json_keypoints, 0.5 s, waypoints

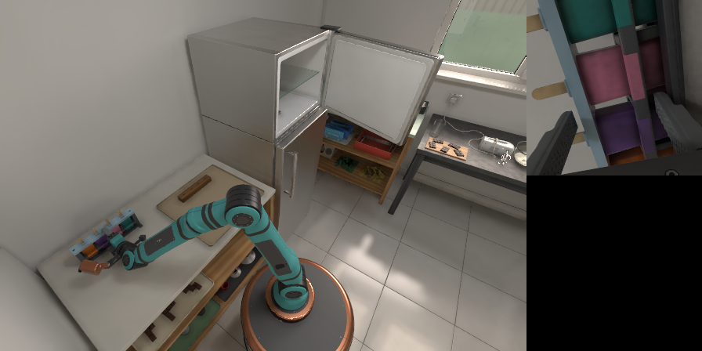R 653 612 866, 94 30 -13, -12 -4 -99, 77. Base. Camera -299 444 1835, 59 -45 -67, -60 -80 0
{"arm": {"points": [539.3, 575.6, 881.5, 658.4, 614.0, 914.4, 646.9, 610.2, 818.5]}, "base": [0.0, 0.0, 0.000]}

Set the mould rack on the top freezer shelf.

{"arm": {"points": [544.1, 576.7, 885.2, 661.9, 614.8, 907.9, 652.9, 611.8, 832.7]}, "base": [0.1, 0.0, 0.000]}
